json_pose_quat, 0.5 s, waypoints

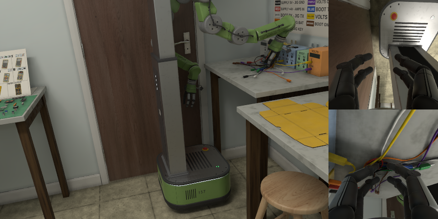R 510 -85 885, -26 35 -90, -81 -58 0, 16, tips 18 -16 146, 18 16 147, -18 16 147, -18 -16 146. L 56 192 600, -25 0 -97, 0 -100 0, 50, tips 18 33 146, 18 -33 146, -18 -33 146, -18 33 146. Base. Camera -407 -1714 1305, 14 93 -35, 98 -19 -10
{"right": {"position": [0.510, -0.085, 0.885], "rotation": [0.101, -0.866, 0.446, 0.201], "gripper": 0.016, "thumb": [0.018, -0.016, 0.146], "index": [0.018, 0.016, 0.147], "middle": [-0.018, 0.016, 0.147], "ring": [-0.018, -0.016, 0.146]}, "left": {"position": [0.056, 0.192, 0.600], "rotation": [0.000, -0.992, -0.001, 0.125], "gripper": 0.050, "thumb": [0.018, 0.033, 0.146], "index": [0.018, -0.033, 0.146], "middle": [-0.018, -0.033, 0.146], "ring": [-0.018, 0.033, 0.146]}, "base": [0.000, 0.000, 0.000]}

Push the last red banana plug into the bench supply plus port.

{"right": {"position": [0.510, -0.085, 0.881], "rotation": [0.101, -0.866, 0.447, 0.198], "gripper": 0.017, "thumb": [0.018, -0.017, 0.146], "middle": [-0.018, 0.017, 0.147], "ring": [-0.018, -0.017, 0.147]}, "left": {"position": [0.056, 0.193, 0.600], "index": [0.018, -0.033, 0.147], "middle": [-0.018, -0.033, 0.147], "ring": [-0.018, 0.033, 0.147]}}
